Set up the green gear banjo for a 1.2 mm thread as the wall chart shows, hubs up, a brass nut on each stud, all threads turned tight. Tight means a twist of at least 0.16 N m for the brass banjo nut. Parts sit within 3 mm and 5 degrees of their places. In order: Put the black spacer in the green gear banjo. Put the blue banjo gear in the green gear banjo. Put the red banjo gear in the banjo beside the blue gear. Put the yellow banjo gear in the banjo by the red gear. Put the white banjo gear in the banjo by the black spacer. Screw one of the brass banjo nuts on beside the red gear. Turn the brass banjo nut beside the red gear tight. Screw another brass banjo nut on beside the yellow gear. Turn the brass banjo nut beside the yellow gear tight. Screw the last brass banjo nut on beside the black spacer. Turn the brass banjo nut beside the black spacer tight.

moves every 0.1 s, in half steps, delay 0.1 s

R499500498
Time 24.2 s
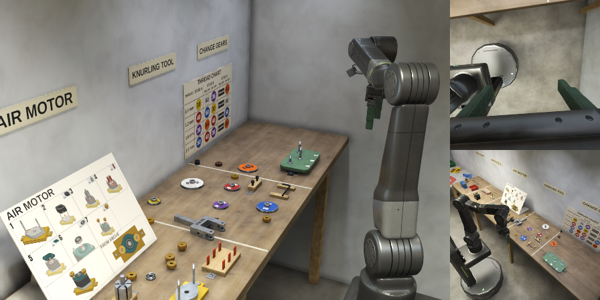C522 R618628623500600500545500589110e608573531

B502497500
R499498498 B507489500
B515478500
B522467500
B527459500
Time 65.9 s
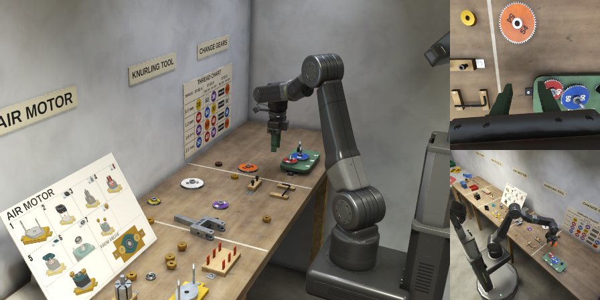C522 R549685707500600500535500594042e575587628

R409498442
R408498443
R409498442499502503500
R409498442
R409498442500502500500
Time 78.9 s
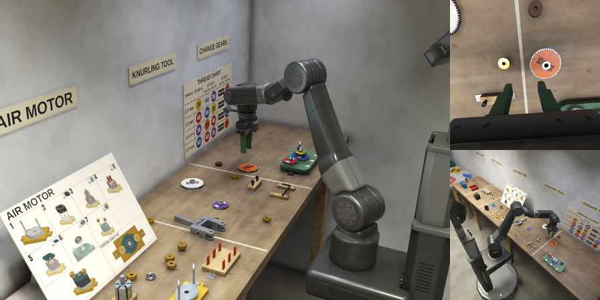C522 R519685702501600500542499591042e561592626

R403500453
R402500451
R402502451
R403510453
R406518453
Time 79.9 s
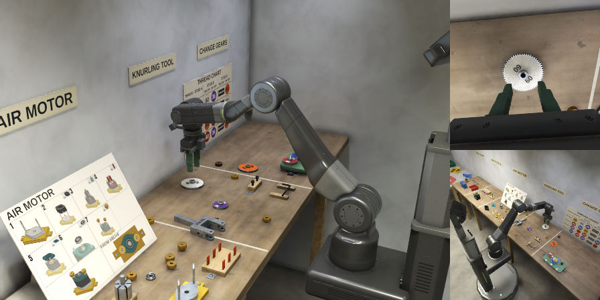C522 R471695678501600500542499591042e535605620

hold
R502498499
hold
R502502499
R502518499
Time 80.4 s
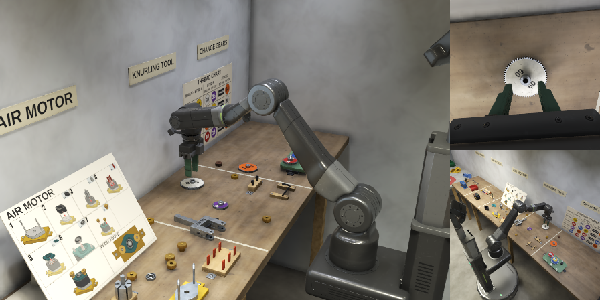C522 R470699678500600500542500591042e534606620

R503534501
R503538501
R502532499
R504520498
hold
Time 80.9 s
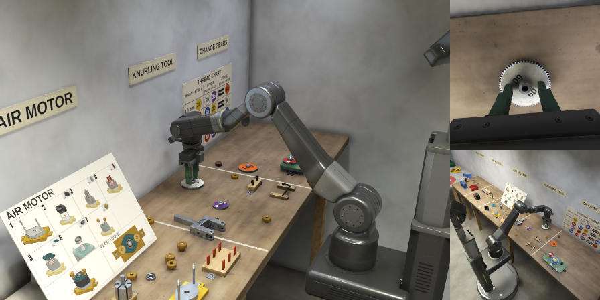C522 R470707678500600500542500591042e532609621

hold
R501496497500500500460
R501498497500500500460
R502498499500500500460
R502498499500500500463
hold
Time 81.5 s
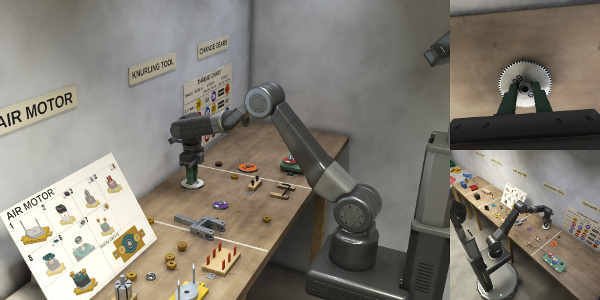C522 R470708678500600500542500591021e532609621

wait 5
R502470499
R504442503
R517416511
R536404519
R557414533
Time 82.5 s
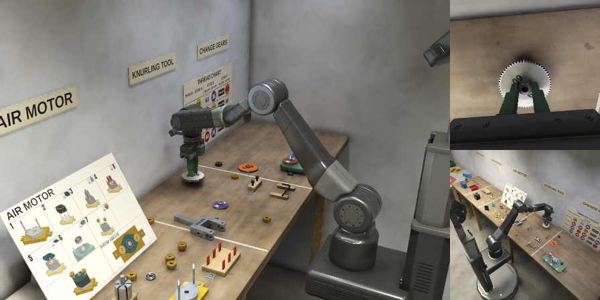C522 R472697679500600500542500591022e535605620

R575438546
R589464554
R594480556
R594490556
R594494556
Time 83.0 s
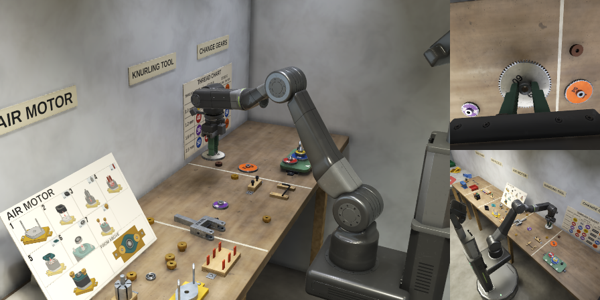C522 R493683692500600500542500591022e549597623

R594496556
R594494556
R594494556
R594496556
R594496556
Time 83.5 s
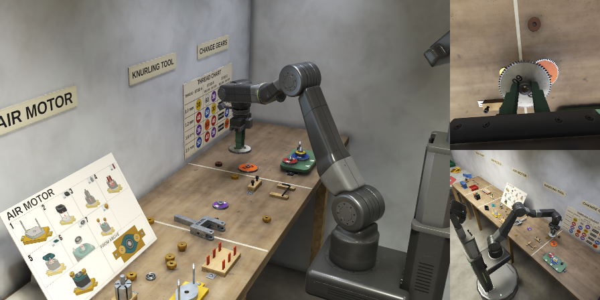C522 R519683708500600500542500591022e560595631

R596496555
R596496555
R594496556
R592494557
R594496556
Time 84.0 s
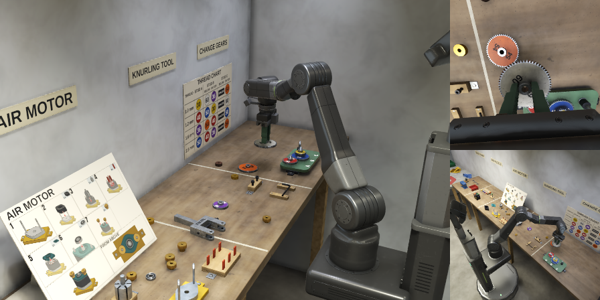C522 R545683725500600500542500591022e570596640

R596496555
R594498556
R591500553
R584504550
R566506537
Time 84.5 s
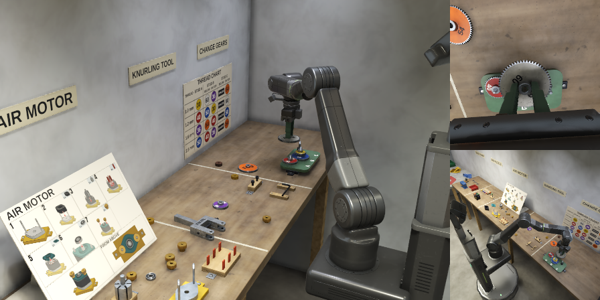C522 R571683741500600500542500591022e580602651

R545510523
R522504511
hold
hold
hold
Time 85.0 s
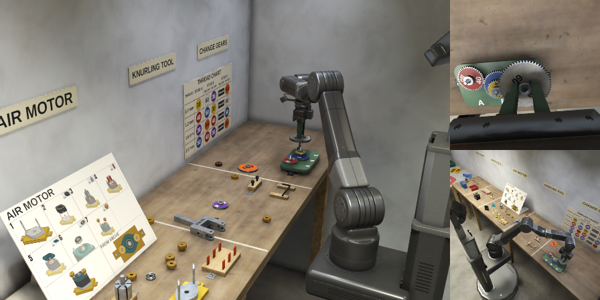C522 R582686747500600500542500591022e585607657

R501510497500498500500
R501524497500496500500
R501530497500496500500
R501526497
R501518497500496500500
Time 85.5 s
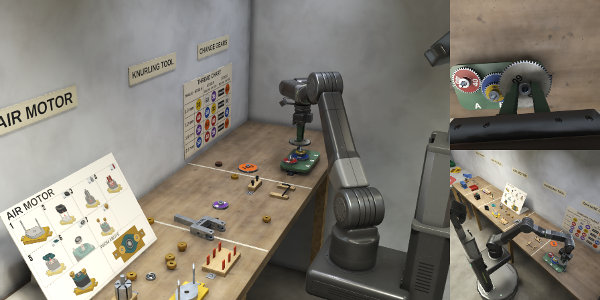C522 R582691747500600500540500592022e584608658

R500512496498494501500
R500504496498492501500
R500506496500492500500
R500510496
R500512496
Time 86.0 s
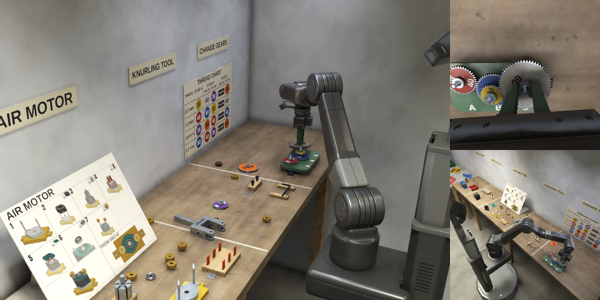C522 R582694747500600501535499594021e584609658

hold
hold
R498502496
R498500496500498500500
R498500496500496500500
R500498496500492500500
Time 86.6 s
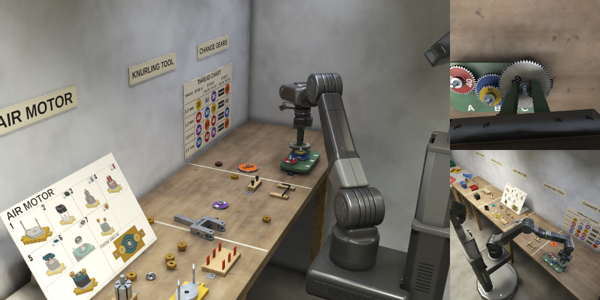C522 R582695747500600500534500594021e584609659

R500498496500490500500
R500498496502490499500
R498498496502492499500
R498496496500494500500
R498498496499496503500
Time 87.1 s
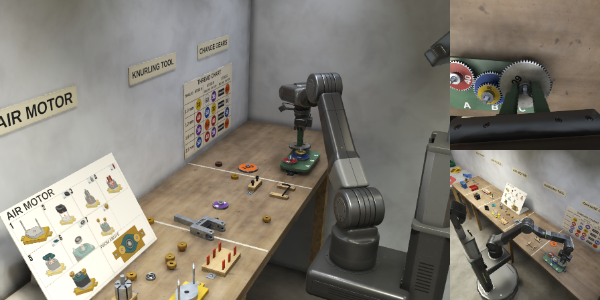C522 R582695747501600500526500596021e584609658

R498502496
hold
R498498496500500500500
hold
hold
R498498496500500500515
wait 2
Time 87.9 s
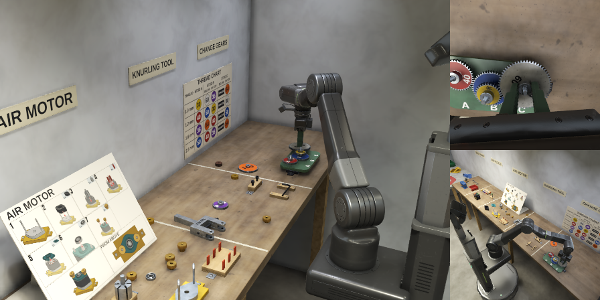C522 R582696747500600500525500597021e584609659

hold
hold
hold
hold
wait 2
R495472487
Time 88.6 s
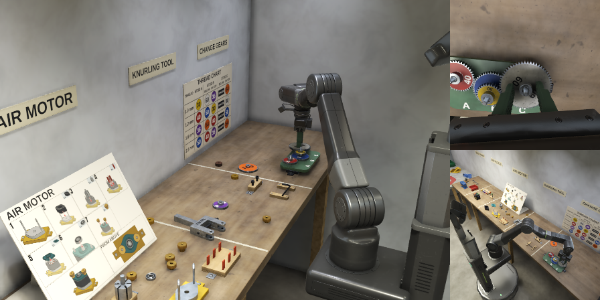C522 R581696747500600500525500597036e584609659

R486448474
R469446448
R454462425500500500512
R445474412
R442486411
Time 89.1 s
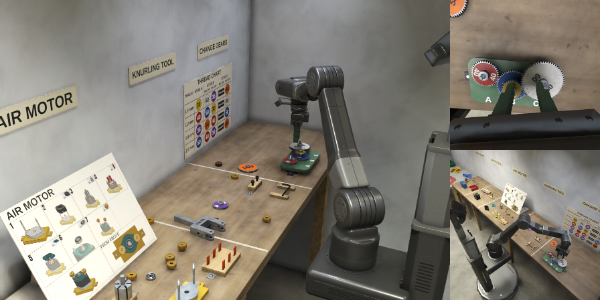C522 R575686737500600500525500597036e582599648

R442494411
R443498408
R443498408498502501500
R441498409
R442498411500502500500
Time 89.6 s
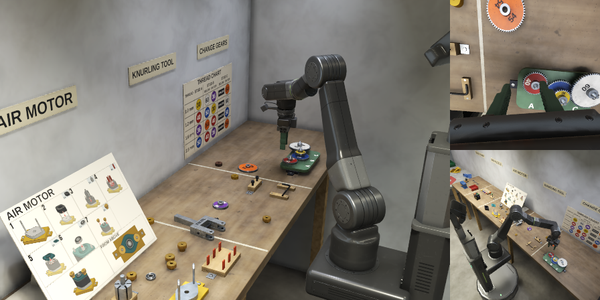C522 R559685712500600500526500597048e578588630

R444498410500504500500
R443498408
R441498409
R441498409500502500500
R442498411
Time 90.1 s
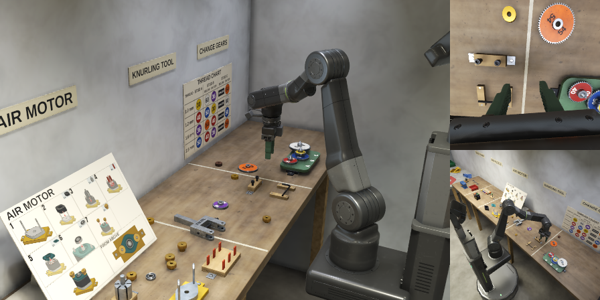C522 R542685688500600501528499596048e576581614

R442498411498502501500
R444498410498504501500
R444498410
R441498409
R441500409498502501500
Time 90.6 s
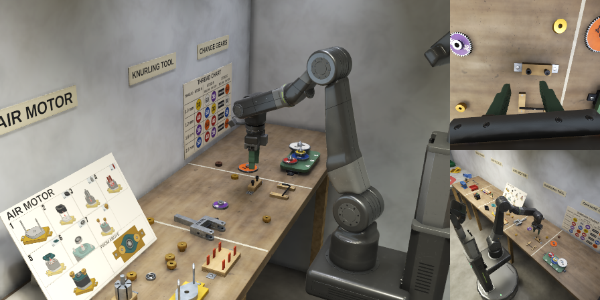C522 R526684663501600500530499595048e575578601

R442500411498504501500
R443500413
R442498411501502502500
R442498411
R442498411498502501500
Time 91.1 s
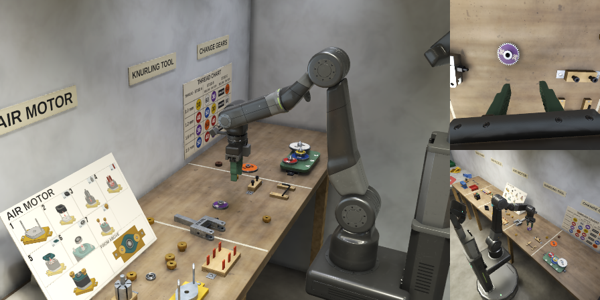C522 R509685638500600501533499595048e573577592

R442500411498504501500
R442500411
R443500413498502501500
R441498414498502501500
R443498413498502501500
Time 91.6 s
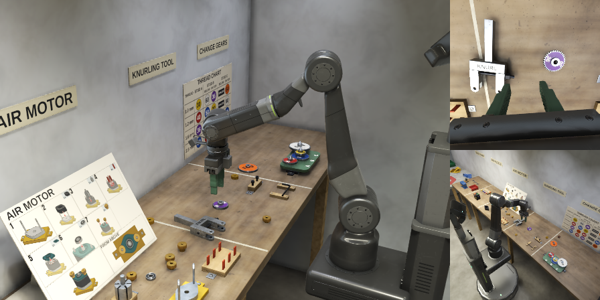C522 R493685613500600501535499594048e567578585

R442500411500502500500
R442500411500502500500
R443500413498504501500
R443498413
R443498413498502501500
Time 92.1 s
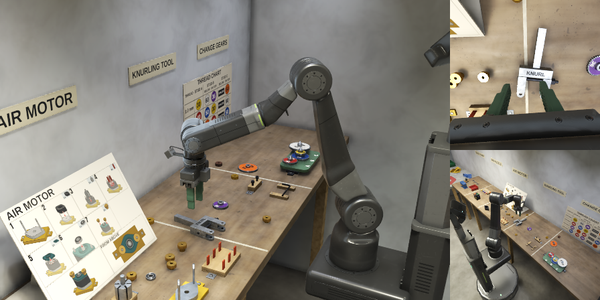C522 R477685589501600501537499593048e557582576

R443500413
R443500413498502501500
R445498412
R445498412501502502500
R443502413501504502500
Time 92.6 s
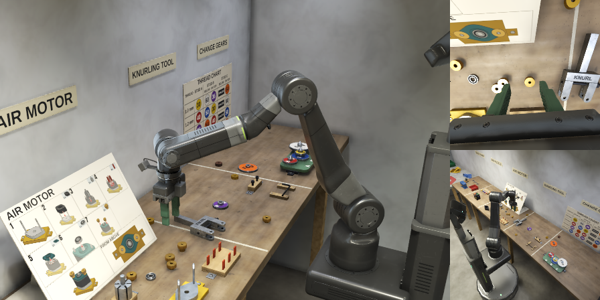C522 R460685564501600500539500592048e545589566

R444504414
R445510416498502501500
R446518418
R452536424498502501500
R460548435
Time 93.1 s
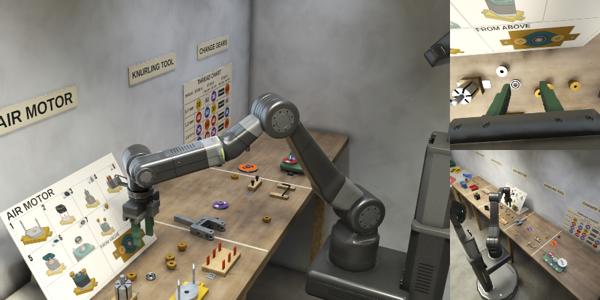C522 R444687540500600501541499591048e531602554

R476548461
R490540482
R498522496
hold
hold
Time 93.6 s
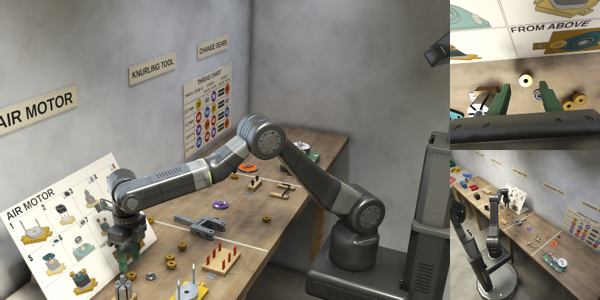C522 R437699530500600500542500591048e524612547

hold
hold
hold
R505498504
hold
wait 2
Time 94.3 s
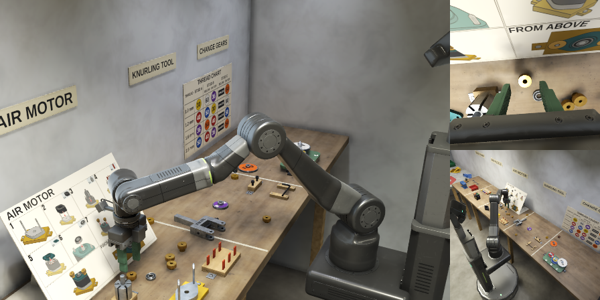C522 R438699530500600500542500591048e524611548

R504510500
R505522502
R505532502
R503534501
R503530501
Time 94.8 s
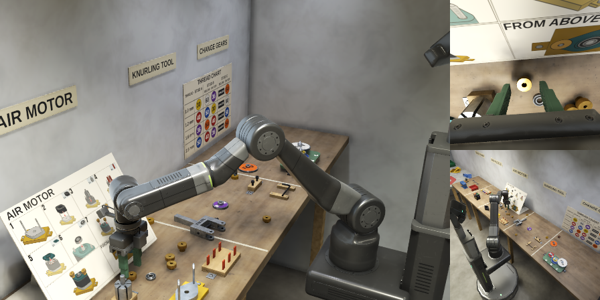C522 R438705530500600500542500591048e523612547

R503520501
R503510501
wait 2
R503496501500500500460
R503496501500500500460
R501498502500500500460
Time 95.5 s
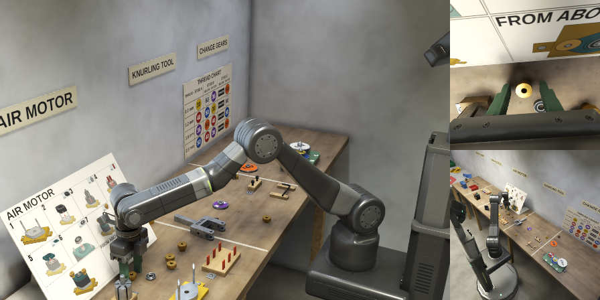C522 R438709530500600500542500591048e522614547

hold
R503498501500500500460
hold
hold
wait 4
R503470501
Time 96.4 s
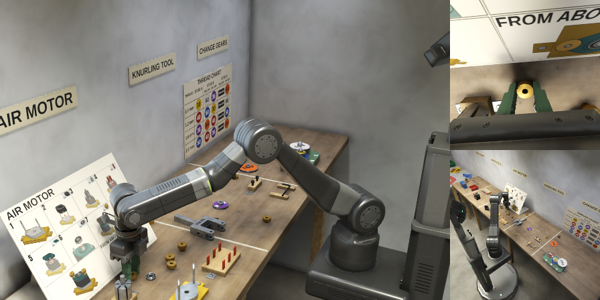C522 R438709530500600500542500591027e522614547

R505440504
R513418516
R524410532
R540420556
R551440572
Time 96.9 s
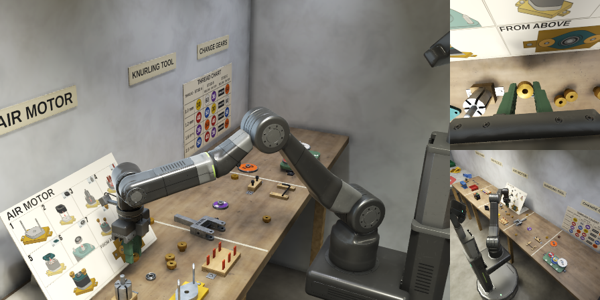C522 R441693534500600500542500591027e528606550

R559462584500498500500
R564480588500494500500
R566492592500488500500
R564496593502480499500
R564496593502472499500
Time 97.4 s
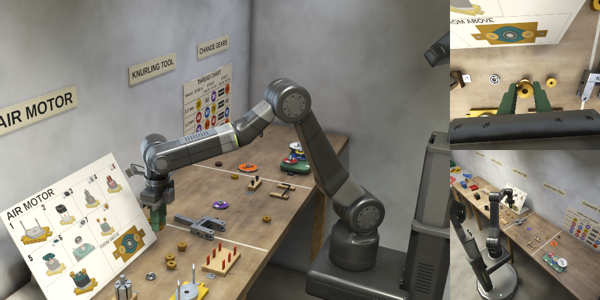C522 R456684557500600499537501593027e542591563

R565498590500468500500
R565498590500466500500
R566496592502464499500
R564496593502462499500
R563498591500462500500
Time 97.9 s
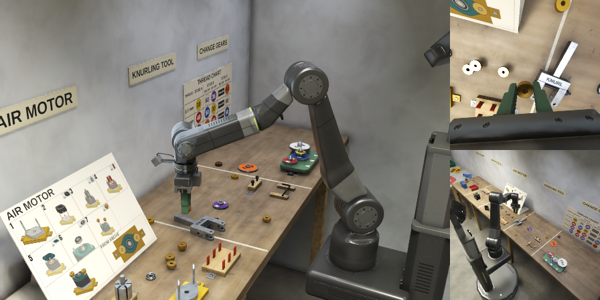C522 R474684582500600500507500600027e556582574

R563498591500462500500
R566498592502462499500
R566498592502462499500
R563498591500462500500
R563498591500462500500
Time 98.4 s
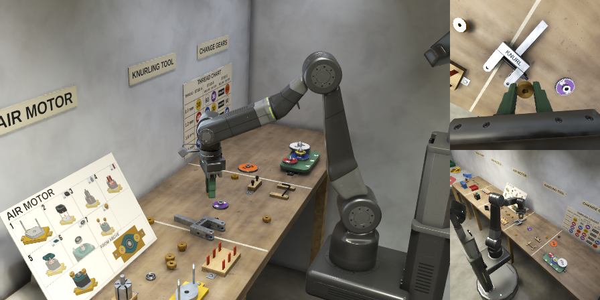C522 R491684607500600500471500596027e567578583

R563498591503462501500
R563498591503462501500
R563498591502462499500
R563498591502462499500
R563498591502462499500
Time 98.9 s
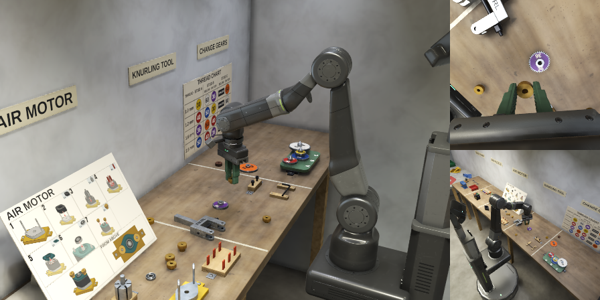C522 R509684633500600500439500579027e574576590

R563498591502462499500
R563498591500462500500
R562500592500462500500
R562500592502462499500
R562498592502462499500
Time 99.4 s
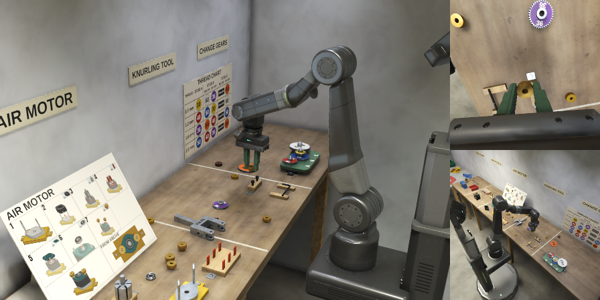C522 R526684658499600499414500552027e577576598

R563498591502462499500
R563498591502462499500
R563498591502462499500
R562500592502462499500
R562500589500464500500
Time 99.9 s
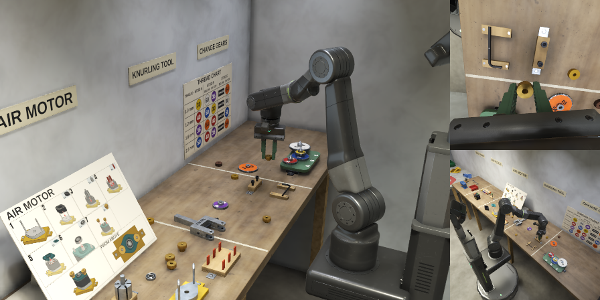C522 R542684681500600500402500521027e578579611

R562500589500468500500
R562500589502472499500
R560502585502480499500
R557506578502486499500
R544510560
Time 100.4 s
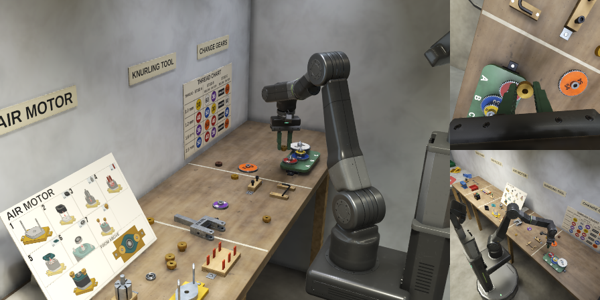C522 R561684709500600499401500490027e580586627

R528512539501498502500
R514506517
R505500504
hold
hold
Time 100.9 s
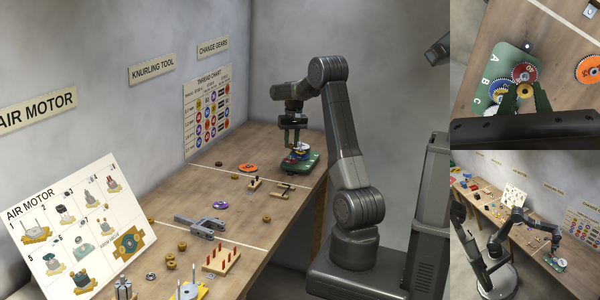C522 R568687719499600500401499486027e581590635

hold
hold
R500498496
R499498494
R499498494
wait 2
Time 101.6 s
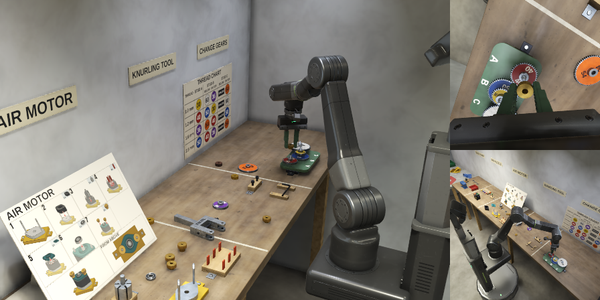C522 R568687718500600500401500486027e581590635

R503520496
R503540496
R502538499
R502524499
R501514497
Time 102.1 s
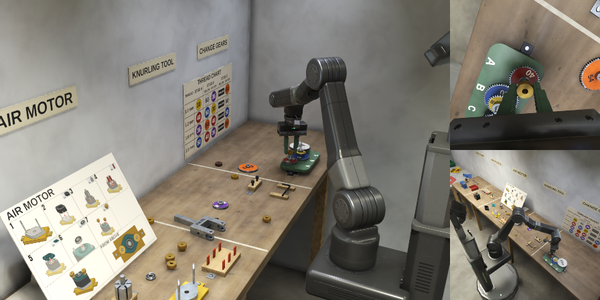C522 R568694718500600500401500486027e580592637

R500510496
hold
hold
R498500496500542500500
R498500496500586500500
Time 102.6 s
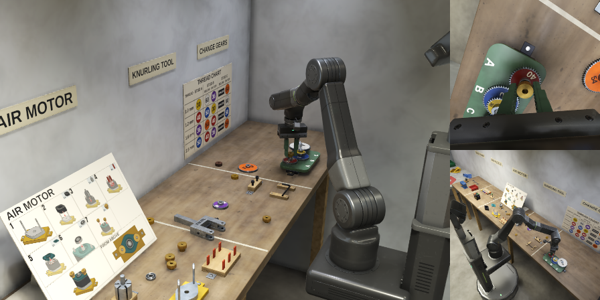C522 R568696718500600500400500491027e580592638

R498500496500602500500
R498500496500604500500
R498500496500604500500
R498500496500602500500
R498500496500602500500
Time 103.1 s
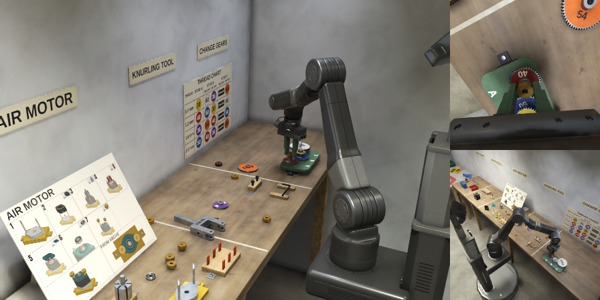C522 R568696719500600500435500576027e580592638

R500500496500604500500
R500500496500604500500
R500500496498602501500
R500500496498602501500
R500500496500604500500
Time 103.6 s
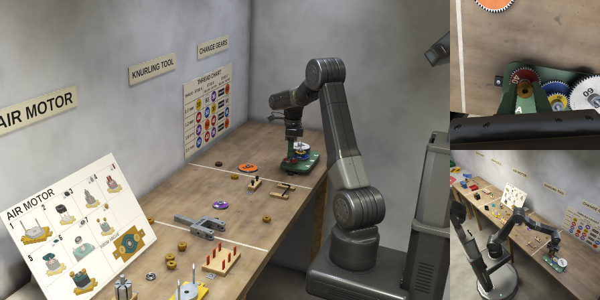C522 R568696719500600500526500596027e580592638

R500500496500604500500
R500500496498604501500
R500500496500604500500
R500500496500602500500
R499500494498602501500
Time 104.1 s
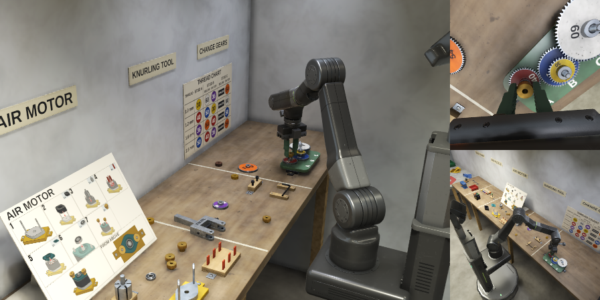C522 R568696719500600501595499532027e580592638

R499498494500604500500
R499498494500604500500
R499498494499604503500
R499498494499604503500
R499498494500602500500
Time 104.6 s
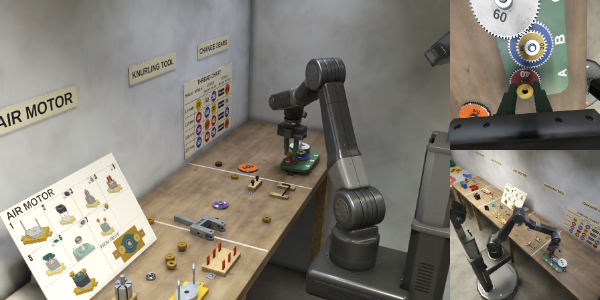C522 R568696719500600500579500439027e580592638

R497498495500602500500
R497498495501604502500
R497498495501604502500
R497498495501602502500
R497498495501602502500
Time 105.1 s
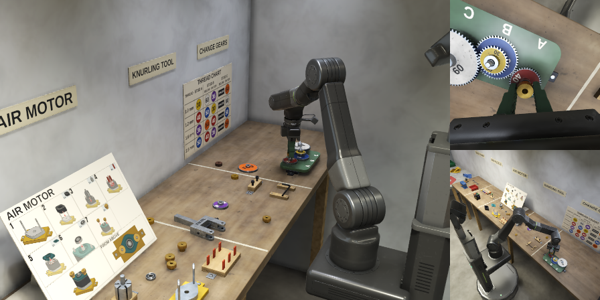C522 R569696719501600500494500400027e580592638

R498498496501604502500
R498498496500604500500
R498498496500596500510
R498498496501560502507
hold
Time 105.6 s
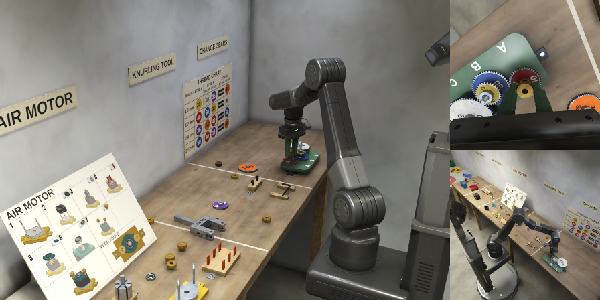C522 R568696718500600500418500443027e580592638

R498498496500504500500
hold
hold
hold
hold
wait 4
